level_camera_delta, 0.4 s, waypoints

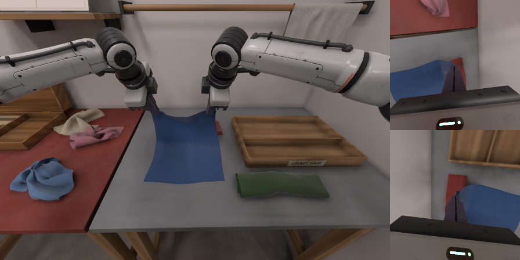R 54 277 484, -7 85 52, 0 52 -85, 2. L -143 278 483, 6 85 52, 0 -52 85, 2. Base. Camera 413, 0 60 80, 100 0 0

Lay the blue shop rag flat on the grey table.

R500515515500500500501 L500514515499500500501 B500500500
